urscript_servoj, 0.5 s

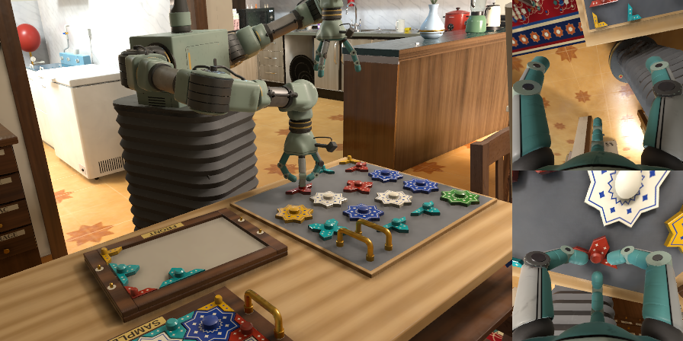R joints 87 25 -101 102 -123 94 -10, 470 -80 37, 0 0 -100, -50 -87 0, 31, tips 0 -24 132, 20 12 132, -20 11 133. L joints 119 50 -95 112 -109 123 -69, 420 245 299, 0 0 -100, 0 -100 0, 142, tips 0 82 147, 71 -41 147, -71 -41 147. Torso joints 332. Base. Camera 1006 -1123 507, -51 79 -34, 85 53 -6
servoj([1.5216, 0.4307, -1.7652, 1.7884, -2.1506, 1.6341, -0.1694]) # right
rq_move(200) # right
set_thumb([0.000, -0.024, 0.132]) # right
set_index([0.020, 0.012, 0.132]) # right
set_middle([-0.020, 0.011, 0.133]) # right
servoj([2.0796, 0.8644, -1.6522, 1.9498, -1.8954, 2.1473, -1.2067]) # left
rq_move(0) # left
set_thumb([0.000, 0.082, 0.147]) # left
set_index([0.071, -0.041, 0.147]) # left
set_middle([-0.071, -0.041, 0.147]) # left
set_torso([0.332])
set_base([0.000, 0.000, 0.0000])

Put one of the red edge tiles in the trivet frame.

servoj([1.4847, 0.4240, -1.7794, 1.7700, -2.1763, 1.6042, -0.1591]) # right
rq_move(226) # right
set_thumb([0.000, -0.021, 0.132]) # right
set_index([0.012, 0.006, 0.133]) # right
set_middle([-0.013, 0.008, 0.133]) # right
servoj([2.0792, 0.8639, -1.6527, 1.9483, -1.8957, 2.1471, -1.2077]) # left
